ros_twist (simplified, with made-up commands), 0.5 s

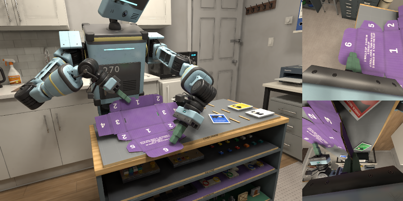R 426 -50 135, 11 68 -72, -98 -3 -18, 3. L 667 45 29, 6 -65 -76, -100 0 -8, 0. Base. Camera 1167 -228 343, -89 35 -28, 38 92 -5

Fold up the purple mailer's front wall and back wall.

right_twist: {linear: {x: 0.144, y: 0.005, z: 0.048}, angular: {x: -0.02, y: 0.31, z: 0.00}}
right_gripper: {position: 0.000}
left_twist: {linear: {x: 0.000, y: 0.000, z: 0.000}, angular: {x: 0.00, y: 0.00, z: 0.00}}
left_gripper: {position: 0.000}
cmd_vel: {linear: {x: 0.000, y: 0.000}, angular: {z: 0.000}}
